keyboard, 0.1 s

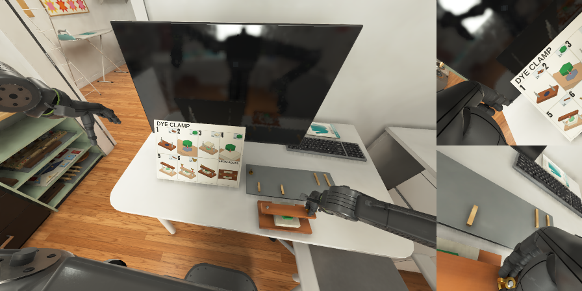R 343 566 212, -10 98 -18, 50 21 84, 13, tips 6 22 104, 17 43 102, 3 54 104, -10 58 102, -23 50 91. L -334 282 334, 0 100 0, -17 0 -99, 81, tips 13 10 103, 18 -89 104, 3 -90 105, -11 -90 102, -24 -88 86. Base. Camera 664, 0 72 70, 100 0 0

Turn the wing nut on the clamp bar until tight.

R> r6 q2 z10 thumb 1 1 0 index 1 3 1 ring -1 -1 0 little 1 0 0
